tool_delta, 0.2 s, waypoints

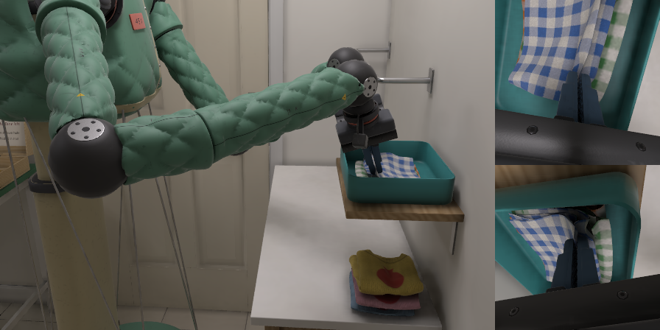R 265 363 967, 32 91 25, -95 30 10, 3. L 281 363 1083, 24 89 -39, -95 30 10, 3. Base. Camera 1477, -1 34 94, 100 2 0

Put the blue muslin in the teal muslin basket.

R502507500496501501498 L498508501496498498497 B500500500
